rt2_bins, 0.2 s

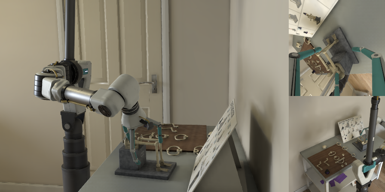R 565 -501 115, 1 57 -82, -88 -39 -28, 122, tips 0 -67 199, 58 33 199, -59 34 199. Camera 897 -1583 485, -28 95 -16, 96 28 -3

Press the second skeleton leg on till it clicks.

0 129 122 136 128 128 128 78 128 128 128 128 128 128 128 128 128
